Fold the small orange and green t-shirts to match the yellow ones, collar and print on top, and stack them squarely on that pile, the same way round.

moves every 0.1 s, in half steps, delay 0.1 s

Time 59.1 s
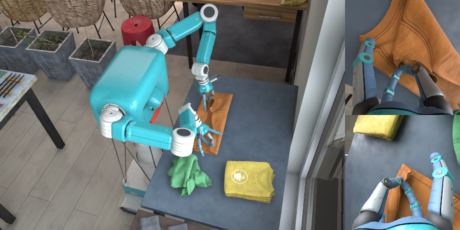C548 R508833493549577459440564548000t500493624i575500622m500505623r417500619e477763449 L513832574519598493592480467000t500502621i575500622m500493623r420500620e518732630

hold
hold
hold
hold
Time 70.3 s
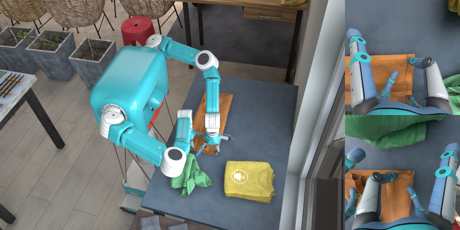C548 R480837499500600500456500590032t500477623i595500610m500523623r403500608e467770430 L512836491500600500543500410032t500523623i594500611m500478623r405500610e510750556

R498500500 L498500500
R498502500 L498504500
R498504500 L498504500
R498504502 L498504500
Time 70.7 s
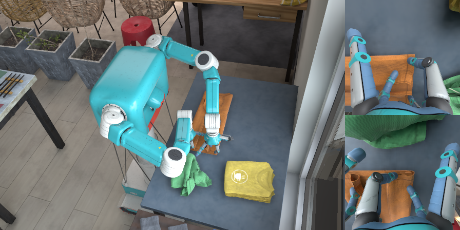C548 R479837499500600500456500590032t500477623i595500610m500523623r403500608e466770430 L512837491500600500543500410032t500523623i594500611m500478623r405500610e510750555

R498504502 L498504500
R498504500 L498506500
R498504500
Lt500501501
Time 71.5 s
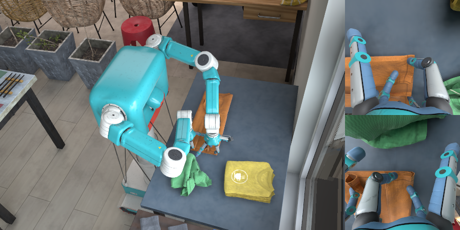C548 R479838500501600500457500590031t500478623i595500610m500522623r403500608e466771430 L512838491500600500543500410031t500522623i594500611m500478623r405500610e510751555

Lt500502501m500499501
Rm500502501
Rt500504500i501500499m500497500 L498504502t500497501i502500498m500503501r499500499
R498504502t500505500m500496500 L499504504t500496500m500505500
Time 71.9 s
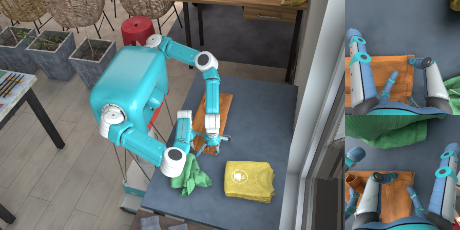C548 R479838500501600500457500590031t500478623i595500610m500522623r403500608e467771430 L512838491500600500543500410031t500522623i594500611m500478623r405500610e510751555

R499504504t500505500m500495500 L497504507t500495500m500505500
R501504504t500505500m500496500 L497504507t500495500m500506500r498500498
R501502504t500505500m500496500 L497504507t500495500m500505500
R499502506t500504500m500496500 L497504507t500495500m500505500
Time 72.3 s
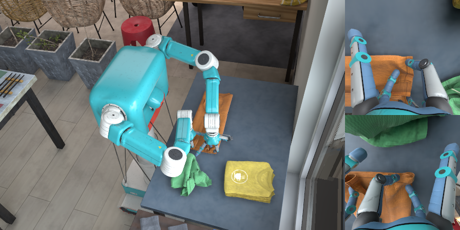C548 R480838500501600500457500590020t500484623i595500610m500517623r403500608e467771431 L512838492500600500543500410020t500516623i593500611m500483623r406500610e510751556

R499504506t500504500m500496500 L497504509t500495500m500505500
R499504506t500504500m500496500 L497504509t500496500m500505500
R499502506t500504501m500496501 L497504507t500496500m500505500
R499504506t500504501 L497504507t500496500m500505500
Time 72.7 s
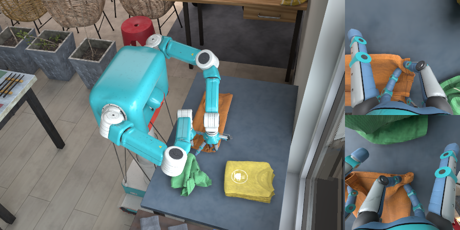C548 R480838501501600500457500590010t500489623i595500610m500513622r403500608e467771432 L511838493500600500543500410009t500510623i593500611m500488623r406500611e511750557

R499504506t500504500m500496500 L497504509t500496500m500505500
Rt500499500m500495500 Lt500496500m500505500
R498504502m500495500 Lt500499500m500505500
Rm500495500 Lt500494497m500509496r498500498
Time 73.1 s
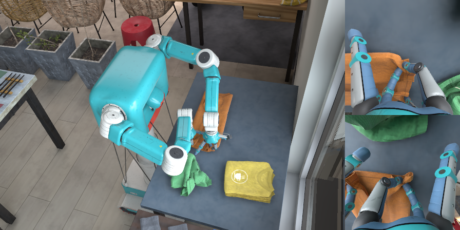C548 R480838502501600500457500590004t500491623i595500610m500509623r403500608e468771432 L511837494500600500543500410003t500507624i593500611m500491624r406500611e511749557

Rm500495500 Lt500482488i501500499m500526481r501500500
Rm500493502 Lt500471477i498500501m500537464r503500502
R500504498t500507497m500490495r501500501 Lt500469473i496500503m500540457r504500503
Rt500521488i499500501m500474478r503500502 Li495500503r504500503
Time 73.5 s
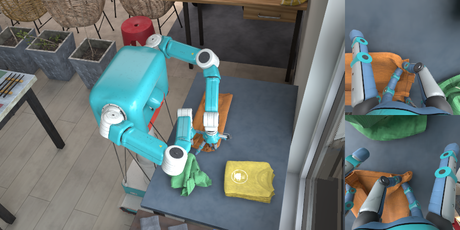C548 R480838503501600501456500590002t500488624i595500610m500504626r403500608e468771432 L511837494500600500543500410001t500507623i590500613m500493623r410500614e511749557

Rt500531476i497500503m500464457r505500505 Li497500502r502500502
Rt500531474i494500505m500461453r505500504 Li499500501r501500501
Ri493500505m500460454r505500504 Lm500540458
Ri494500504r505500504 Li501500499r501500500
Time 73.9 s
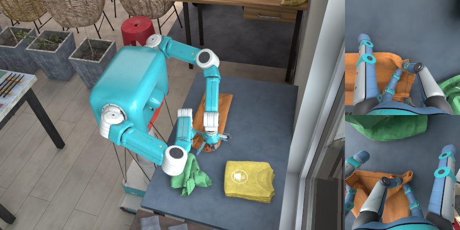C548 R480838502500600500456500590000t500493622i591500613m500506624r408500612e468771432 L511838494500600500543500410001t500507623i584500618m500493623r414500617e511749557

R498500498i496500503m500459455r505500504 L500500500
R497492496i494500504r506500504 L500494500r501500500
R497482494r506500504 L501484496i498500501r504500502
R495470495498500500500i498500501r504500502 L501470492i496500502r506500503
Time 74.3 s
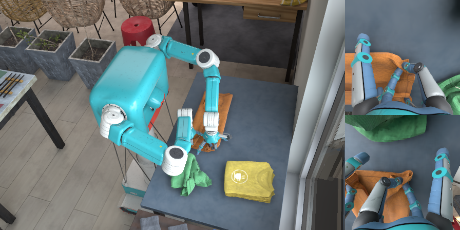C548 R480837502500600500457500590000t500493622i584500618m500506624r414500617e468771432 L511837494500600501543501410001t500507623i584500618m500493623r416500618e511749557

R494458491496500501500i499500500r504500502 L496458490498500500500r506500503
R494452487494500503500i499500500r503500502 L496452488496500501500i496500502r505500503
R492450485492500503500i497500501r504500502 L493450483494500503500i496500502r504500502
R491450481490500504500i496500502 L491448479490500504500i496500502
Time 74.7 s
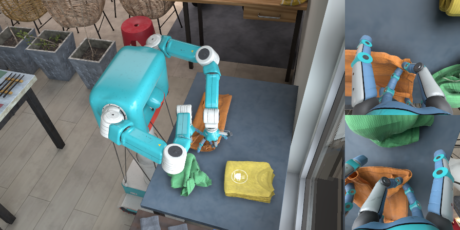C548 R479828499499600497456502590000t500493622i581500619m500506624r419500619e468766431 L511828492499600499543499410001t500507623i580500620m500493623r422500621e511745558

R491450479488500504500i495500502r502500501 L490450477488500504500
R490450477488500504500r502500501 L490452477488500504500i498500501
R490450473488500504500i497500501r502500501 L490452475488500504500i498500501
R489454471486500504500 L488452474488500504500
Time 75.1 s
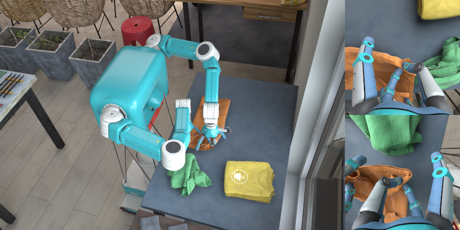C548 R477818494496599489456508590000t500493622i576500621m500506624r422500621e468758430 L509818486496599491543493410001t500507623i577500622m500493623r425500622e511740559

R488454474487500506500 L487454472487500506500
R488454474487500506500 L489454471485500506500
R489456471485500505500r501500500 L489456471485500505500
R489458471483500505500e496454499 L487456470485500505500
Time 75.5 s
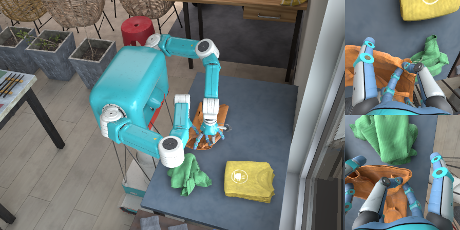C548 R475809488492598480456515589000t500493622i575500621m500506624r423500622e467750428 L507809480492598480544486411001t500507623i576500622m500493623r425500622e511738560

R487458470483500505500r501500500e494444501 L487458468483500507500
R487458468483500507500e489442498 L487458468483500507500
R487462468485500506500e488450498 L487464470485500505500
R489470471486500504500e488456502 L487470472486500504500
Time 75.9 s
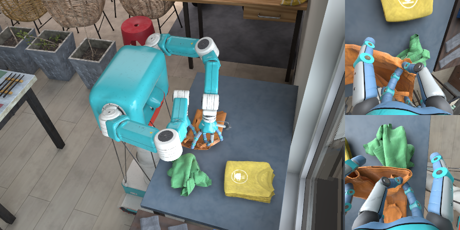C548 R472800481488594468455524586000t500493622i575500621m500506624r425500622e466739428 L504800473488594469545477414001t500507623i576500622m500493623r425500622e511735560

R492474477488500504500e488456500 L490472477490500504500
R492482485492500503500 L491480483492500503500
R494488491496500501500 L494488491
R497494496498500500500 L497494496
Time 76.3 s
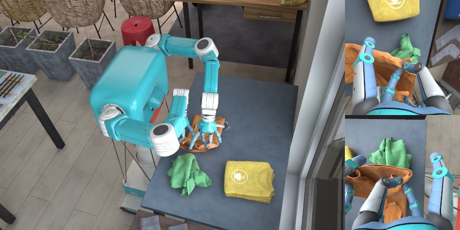C548 R471795476486591462455528584000t500493622i575500621m500505624r425500622e463731428 L503795468486592462545472415001t500507623i576500622m500493623r425500622e510736559

R498496500
hold
hold
hold
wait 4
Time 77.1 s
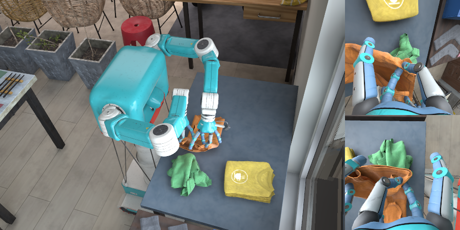C548 R471795476486591461454529584000t500493622i575500621m500505624r425500622e463731428 L503795468486592462545472415001t500507623i576500622m500493623r425500622e510736559

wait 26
R499494508 L499492506
R501488516502500500500 L500488514
R504482524504500497500 L504482524502500498500
R505480532504500497500 L505480532504500497500
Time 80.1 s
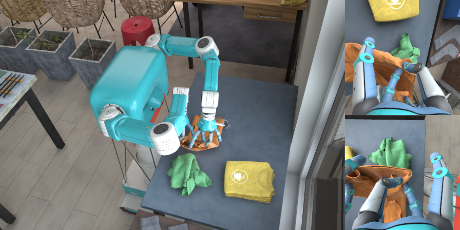C548 R471794478486592462455528585000t500493622i575500621m500505624r425500622e464730429 L503794470486592462545472415001t500507623i576500622m500493623r425500622e511735560

R506478539506500497500 L508478539506500497500
R510476547508500497500 L512476547506500497500
R515478554510500496500 L515478554508500497500
R518482562510500496500 L518482560510500496500
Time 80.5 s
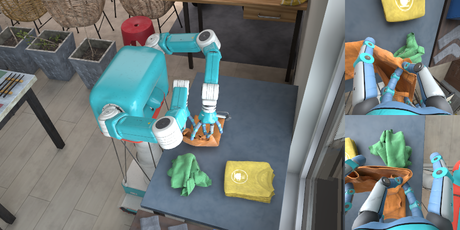C548 R473790487488594467455525586000t500493622i575500621m500506624r425500622e466728434 L505790479488593466545474414001t500507623i576500622m500493623r425500622e513730567

R521486566512500496500 L520484564514502496500
R521488566514500496500 L523486565513502494500
R521490566513500494500 L523490565513500494500
R521494566513500494500e517500542 L521494566514500496500
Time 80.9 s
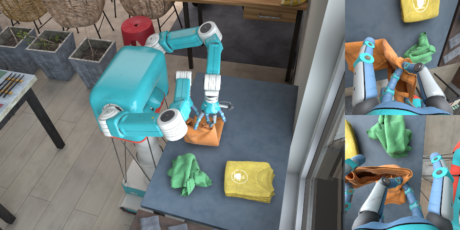C548 R478787501491596475456519588000t500493622i575500621m500506624r425500622e471728443 L510787492491596474544480412001t500507623i576500622m500493623r425500622e516725576

R521500566514500496500e517504542 L521502566514500496500
R521508566514500496500e517510542 L523508565514500496500
R521516566514500496500e517516542 L523514565514500496500e504488538
R520520564513500494500 L523520565514500496500
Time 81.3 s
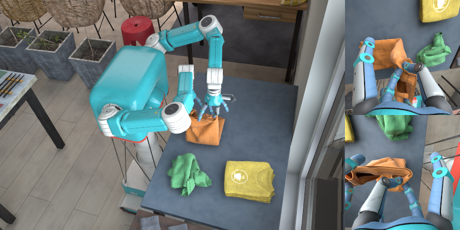C548 R483789515494599484456512589000t500493622i575500621m500506624r425500622e474729452 L515789507494599484543488411001t500507623i576500622m500493623r425500622e518722585

R518524562513500494500 L520522562513500494500
R517528558514500496500 L517528558513500494500
R517532554512500496500 L517532554514500496500
R516536552511500494500 L518538552512500496500
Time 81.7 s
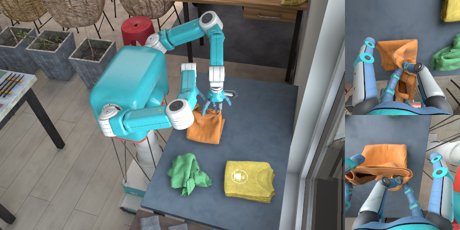C548 R488795529498600494457505590000t500493622i575500621m500506624r425500622e478734460 L520795520498600493543495410001t500507623i576500622m500493623r425500622e519721592

R516544550511500494500 L516544550512500496500
R514548546514500496500 L516548548512500496500
R513552542514500496500 L513552542511500494500
R512554539512500496500 L512554537511500494500
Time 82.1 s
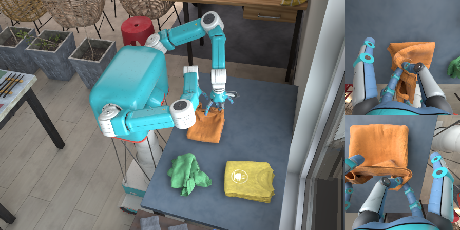C548 R492805539501600502457498590000t500493622i575500621m500506624r425500622e480741467 L524805531501600502543502410001t500507623i576500622m500493623r425500622e521724596

R510556535512500496500e503536520 L509556533512500496500
R509556529511500494500 L509556529510500496500
R506554523509500494500t500529476 L508554523510500496500
R505550519508500497500 L505550519508500497500
